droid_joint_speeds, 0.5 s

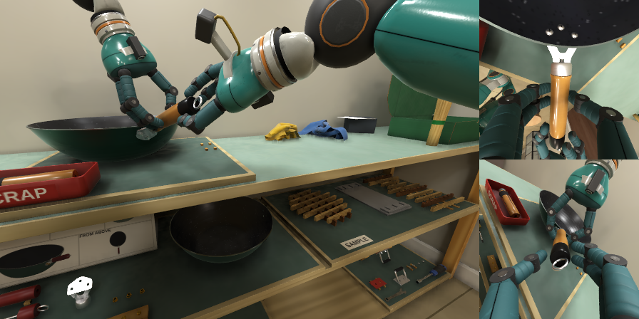R joints 88 21 -56 104 49 -40 60, 433 269 929, 15 93 -33, 73 12 67, 37, tips 0 -27 146, 12 27 147, -12 27 147. L joints 107 114 -83 117 -61 61 13, 447 356 907, 19 -36 -91, 97 -10 24, 21, tips 0 20 145, 12 -18 146, -12 -18 146. Torso joints 375. Base. Camera 177 43 942, 85 44 -30, 46 -89 0

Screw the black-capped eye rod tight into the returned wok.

[0.51, 0.26, -0.58, 0.02, -0.28, 0.46, -1.19, 0.71, 0.000, 0.000, 0.000, 0.000, 0.000, 0.000, 0.000, 0.000, 0.000, 0.01, 0.00, 0.01, 0.00, 0.00, 0.01, 0.00, 0.95, 0.000, 0.000, 0.000, 0.000, 0.000, 0.000, 0.000, 0.000, 0.000, -0.002, 0.000, 0.000, 0.000]
